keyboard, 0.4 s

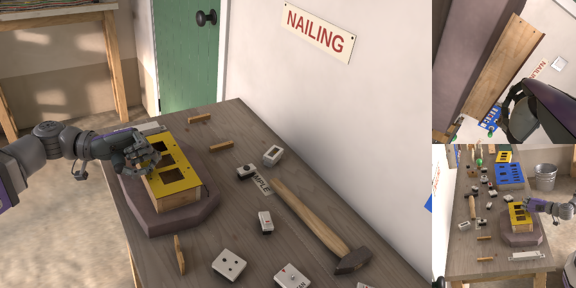R -113 486 521, 69 12 -71, 72 -12 68, 0, tips 18 42 103, 21 52 102, 7 33 76, -8 30 68, -17 31 61. Base. Camera 601, 2 62 79, 100 -3 0

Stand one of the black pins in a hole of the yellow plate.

> f2 s1
